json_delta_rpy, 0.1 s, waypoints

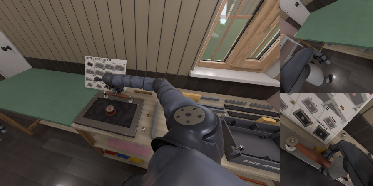R 593 -376 80, -6 12 -99, 42 -90 -13, 26, tips 15 27 124, 24 67 126, 7 68 126, -10 43 56, -22 42 51. L 738 207 153, 0 0 -100, -97 22 0, 29, tips 15 -24 125, 24 -69 125, 6 -69 126, -10 -40 66, -21 -39 60. Base. Head -51 42. Camera 103 -65 598, 47 -57 -67, -77 -63 0

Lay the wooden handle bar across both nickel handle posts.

{"right": {"position": {"x": 0.6, "y": -0.1, "z": 0.1}, "grip": 0.41, "thumb": {"thumb_x": 0.0, "thumb_y": -7.0, "thumb_z": 0.0}, "index": {"index_x": 0.3, "index_y": 7.4, "index_z": 0.0}, "middle": {"middle_x": 0.0, "middle_y": 7.3, "middle_z": 0.0}, "ring": {"ring_x": 0.0, "ring_y": -0.5, "ring_z": 3.0}, "little": {"little_x": 0.5, "little_y": -2.0, "little_z": 2.0}}, "left": {"position": {"x": -0.1, "y": 0.2, "z": 0.0}, "rotation": {"roll": 0.0, "pitch": -0.2, "yaw": 0.1}, "thumb": {"thumb_x": 0.1, "thumb_y": 0.3, "thumb_z": 0.0}, "middle": {"middle_x": 0.0, "middle_y": -0.1, "middle_z": 0.0}, "ring": {"ring_x": -0.1, "ring_y": 1.5, "ring_z": -1.7}, "little": {"little_x": 0.3, "little_y": 0.4, "little_z": -0.3}}, "head": {"pan": 0.7, "tilt": 0.0}}
